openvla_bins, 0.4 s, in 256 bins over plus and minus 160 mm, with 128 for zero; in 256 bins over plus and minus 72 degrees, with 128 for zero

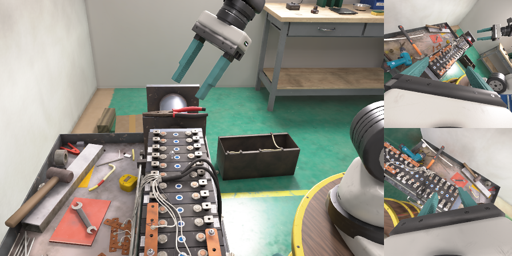R -5 -91 653, -55 82 19, -71 -57 42, 60. L 23 141 206, -25 7 97, 76 -60 24, 110. Camera 1392, 3 -85 -52

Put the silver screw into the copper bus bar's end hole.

115 157 116 143 122 105 50 128 128 128 128 128 128 255
